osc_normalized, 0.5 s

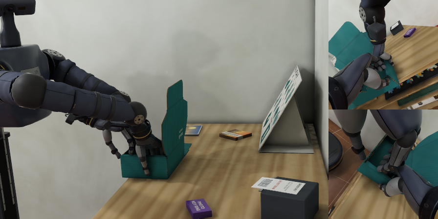R 560 -115 25, 7 -14 -99, 3 99 -14, 3, tips 15 38 123, 21 56 124, 4 57 123, -13 57 120, -28 56 109. L 482 -105 84, 33 -2 -95, -94 2 -33, 32, tips 15 -24 125, 21 -70 125, 4 -70 126, -12 -71 121, -27 -72 109. Base. Camera 975 -1390 510, -26 94 -21, 97 25 -6

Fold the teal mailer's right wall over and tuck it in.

[0.000, 0.000, 0.000, 0.000, 0.000, 0.000, 1.00, 0.000, 0.000, 0.000, 0.000, 0.000, 0.000, 0.000, 0.000, 0.000, 0.000, 0.000, 0.000, 0.000, 0.000, 0.000, -0.002, 0.000, -0.084, 0.000, 0.000, 0.000, 0.36, 0.000, 0.000, 0.000, 0.002, 0.005, 0.008, 0.000, 0.000, 0.000, 0.000, 0.000, 0.000, 0.000, 0.000, 0.000, 0.000, 0.000, 0.000]
